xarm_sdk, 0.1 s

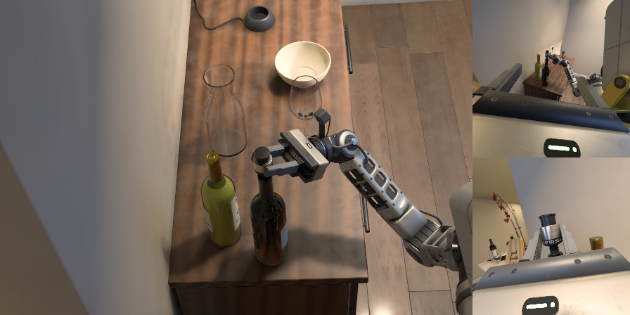R 441 -420 334, 77 50 40, 54 -84 0, 36. L 238 93 488, 33 -94 -7, -94 -32 -12, 110. Camera 379 499 1520, 8 -62 -78, -100 -2 -8
right.set_servo_cartesian([441.1, -419.9, 334.3, -0.2, -66.2, -146.9])
right.set_gripper_position(278)
left.set_servo_cartesian([238.5, 92.6, 487.7, -120.0, -82.0, -130.8])
left.set_gripper_position(850)

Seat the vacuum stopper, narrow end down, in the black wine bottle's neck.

right.set_servo_cartesian([441.0, -420.1, 323.0, -0.2, -66.2, -146.9])
right.set_gripper_position(201)
left.set_servo_cartesian([238.3, 92.6, 487.8, -119.9, -82.0, -130.9])
